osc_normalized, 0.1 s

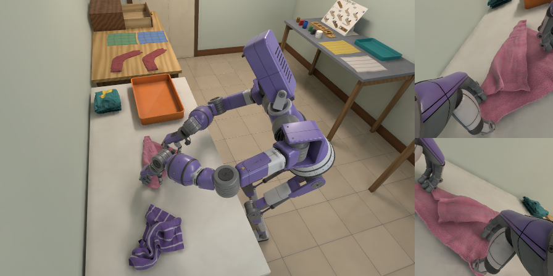R 584 -67 29, 0 0 -100, 97 -26 0, 47, tips 15 16 124, 21 78 125, 4 78 125, -12 78 121. L 666 118 25, -16 8 -98, -89 42 18, 45, tips 15 -17 125, 21 -77 126, 4 -77 125, -12 -77 121. Base. Camera 518 824 1034, -9 -70 -71, -100 8 5

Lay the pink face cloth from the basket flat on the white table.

[0.000, 0.000, -0.008, 0.000, 0.000, 0.000, 0.01, 0.000, 0.000, 0.000, 0.000, 0.000, 0.000, 0.000, 0.000, 0.000, 0.000, 0.000, 0.000, 0.008, -0.002, -0.006, -0.023, -0.032, -0.001, 0.07, 0.000, 0.000, 0.000, 0.000, 0.000, 0.000, 0.000, 0.000, 0.000, 0.000, 0.000, 0.000, 0.000, 0.000, 0.000]
